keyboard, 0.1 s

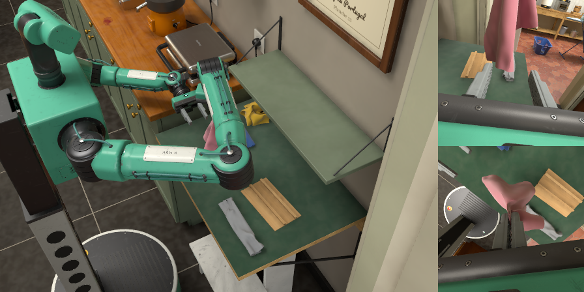R -66 1134 1229, 3 99 13, 97 0 -23, 3. L -146 1281 1365, 44 13 -89, -89 -1 -45, 56. Base. Camera 1504, -4 72 69, 100 5 0

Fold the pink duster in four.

R> x3
